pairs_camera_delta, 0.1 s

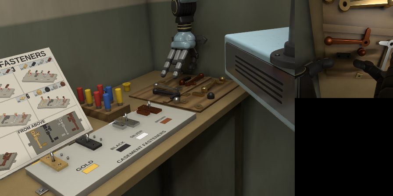R 171 -118 1252, 8 94 32, -65 29 -70, 47, tips 0 -36 158, 30 125 157, 0 34 161, -30 124 157. Base. Camera 401, -11 -93 -35

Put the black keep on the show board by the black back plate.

position x=+0 y=+3 z=+1 rotation rx=+0.1 ry=+0.2 rz=+0.2 grip=+1 thumb thumb_x=+0 thumb_y=-1 thumb_z=+0 index index_x=+0 index_y=-1 index_z=+0 middle middle_x=+0 middle_y=+0 middle_z=+0 ring ring_x=+0 ring_y=+0 ring_z=+0 | base forward=+0 left=+0 turn_left=+0.0
